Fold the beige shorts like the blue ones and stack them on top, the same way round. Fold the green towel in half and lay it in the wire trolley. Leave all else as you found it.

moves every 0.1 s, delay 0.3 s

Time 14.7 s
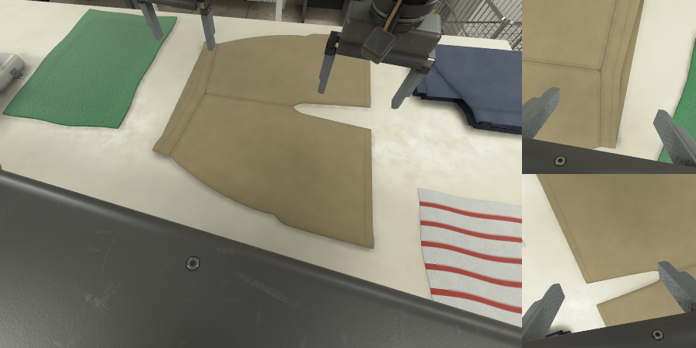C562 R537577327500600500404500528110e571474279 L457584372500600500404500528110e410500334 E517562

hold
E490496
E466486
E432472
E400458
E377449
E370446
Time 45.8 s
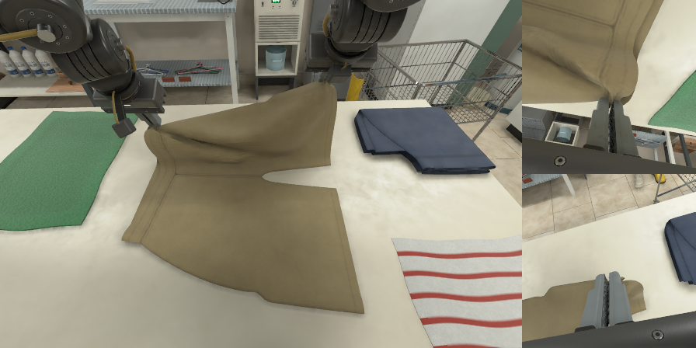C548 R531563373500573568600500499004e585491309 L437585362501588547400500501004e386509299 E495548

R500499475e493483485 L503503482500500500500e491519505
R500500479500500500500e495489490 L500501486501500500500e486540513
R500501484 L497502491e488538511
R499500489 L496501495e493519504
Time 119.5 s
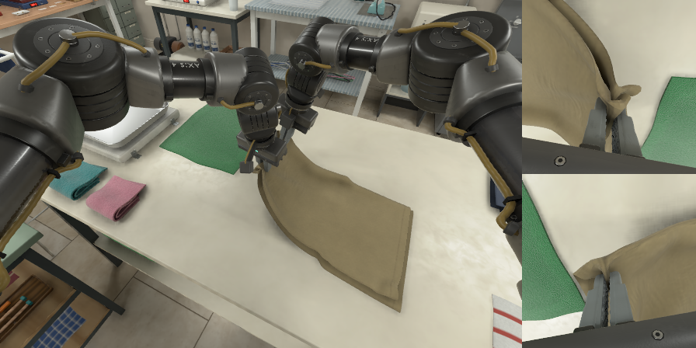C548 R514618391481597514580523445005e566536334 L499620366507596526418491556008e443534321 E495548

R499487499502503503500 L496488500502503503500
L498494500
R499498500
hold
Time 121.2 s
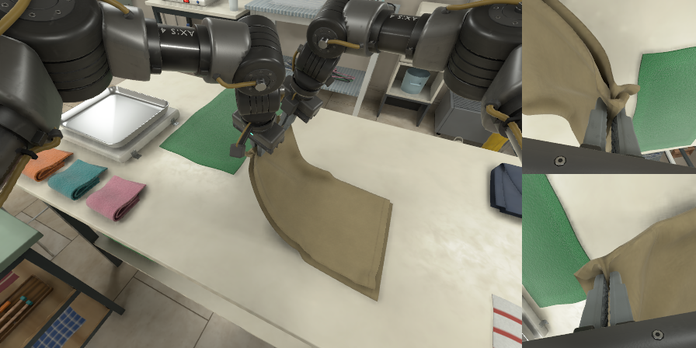C548 R512606390474594522573534440005e574532332 L496608366500594534424478561008e443524319 E495548

R498481498504504504500 L495481500504504505500
R498478498504504504500 L494478500505504505500e502478491
R498477497504505504500 L494477500505505505500e505472488
R498476497504505505500 L494476500505505506500e503475488
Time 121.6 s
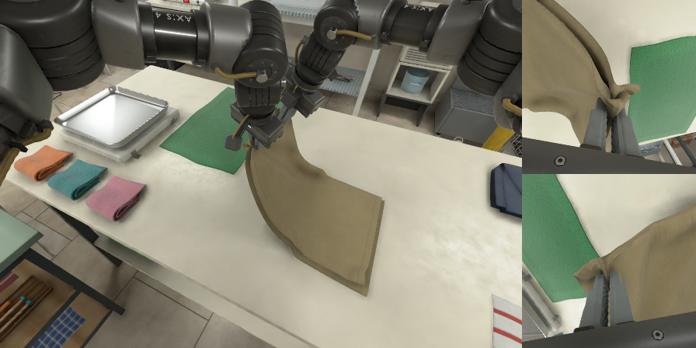C548 R512599389470592527568540438005e579530331 L494600367496592539429470564007e443519317 E495548

R498477497505505505500 L494476500505505506500e502480490
R498476498505505505500 L494477501505505505500e500482490
R498476498505505504500 L494476502505505505500
R498477497505504504500 L494477501506505505500
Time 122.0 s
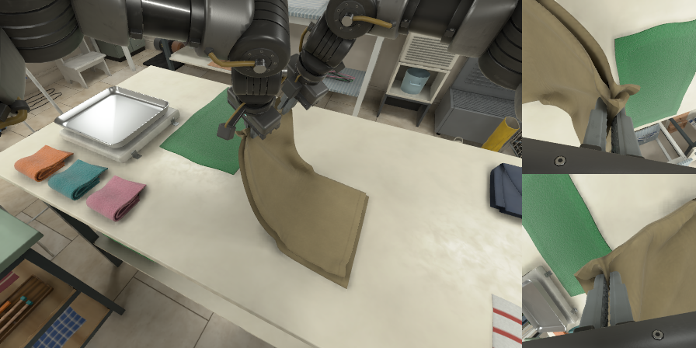C548 R511590388467588534561548437005e584526329 L491591367492589546436460566007e444509313 E495548

R498476497505505504500 L494476500506505505500
R499476497505505504500 L494476500506505505500
R498476497505505504500e506488494 L495476501506504505500
R498477497505505504500 L495476501506504505500
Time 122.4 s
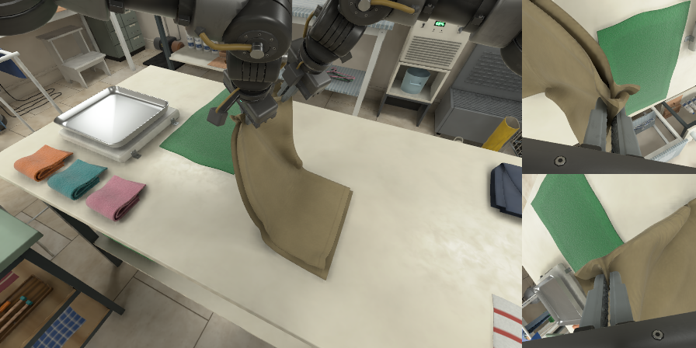C548 R510580387464583543553556436005e588523327 L489582367490584553444451567007e444502309 E495548

R498476497505505504500 L495476500506505505500e499480486
R499477497505505504500 L494476500506505504500e500476482
R499475497505505504500 L494476500506505504500e499478483
R499476496505505503500 L495476500506505504500e497484486
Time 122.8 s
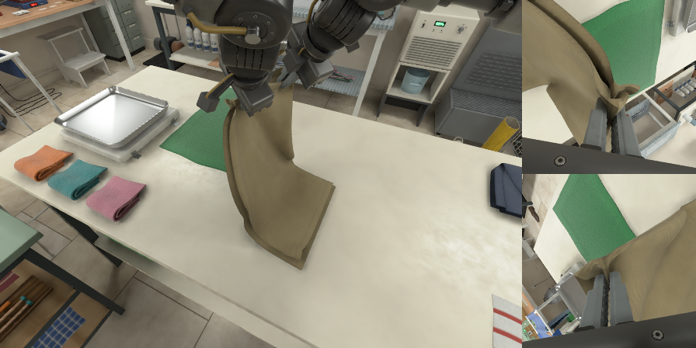C548 R509570386463578551546563437005e590519325 L487572368488579560452442566007e443496304 E495548

R498476496506505503500 L496476501506505504500e496487488
R498477497506505503500 L495477501506505504500e495487489
R498476497506505503500 L495476500506505504500
R499476496506505503500 L496476500507505504500
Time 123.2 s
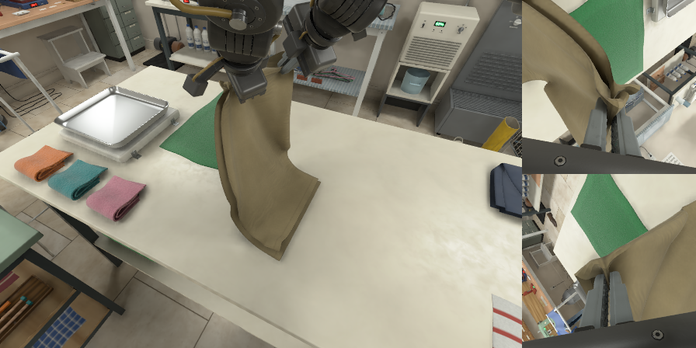C548 R509562385463573558539568438005e591515323 L485564368489574567459436564007e442490299 E495548

R499477495506505503500 L496476500507505504500
R499476496506505503500 L496476500507505504500
R499476497505505503500 L496476501507505504500
R499477497505505503500 L496477500506505503500
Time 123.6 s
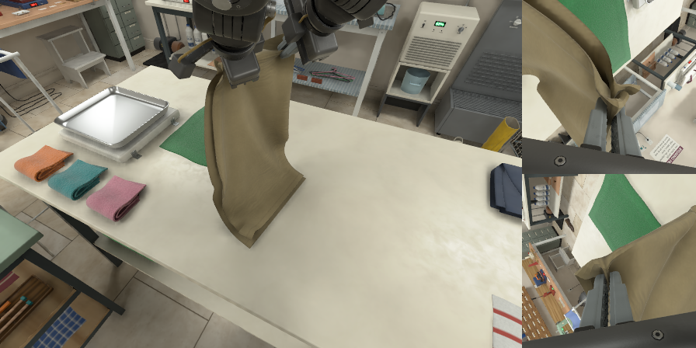C548 R508551383464565567531576442005e591510320 L483553368490566574468427560007e439484294 E495548

R499477496506505503500 L496476500506504503500
R498478496506505502500 L496477500507504503500
R499479496506505502500 L497479500507504503500
R499481497505504502500e495487493 L497482500505504502500
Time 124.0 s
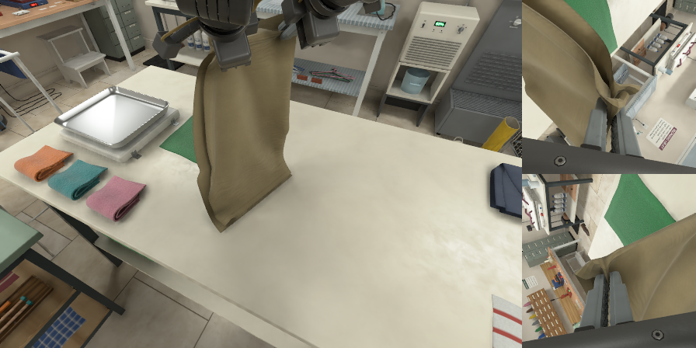C548 R508542382466559574523581446005e590506318 L482544369492559580475421556007e436480290 E495548

R499483497504503501500 L497483501505503502500
R499487498503503501500 L498486500504503502500
R500489498503503501500e497489493 L498488500504503502500
R500491498503502501500e498488492 L499491500503502501500
